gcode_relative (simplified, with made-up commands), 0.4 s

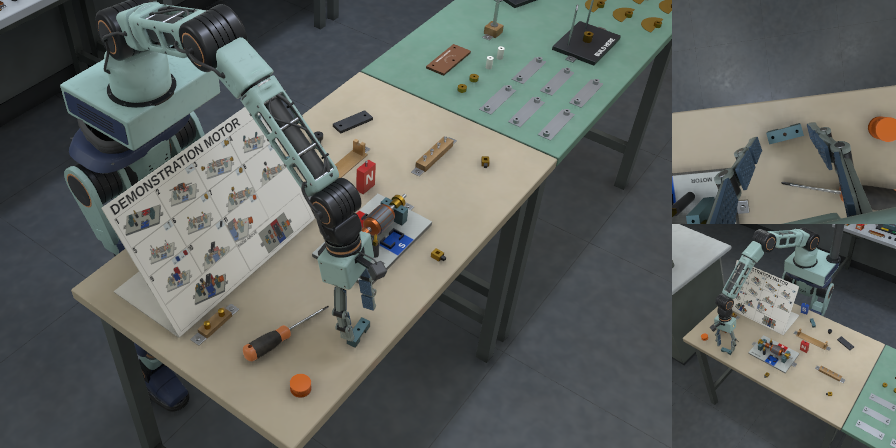R 696 -100 58, 17 3 -99, 14 -99 0, 74. Base. Camera 1276 -914 1301, -43 56 -71, 79 61 0

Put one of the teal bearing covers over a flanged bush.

G91 G1 X0.8 Y0.6 Z-19.0
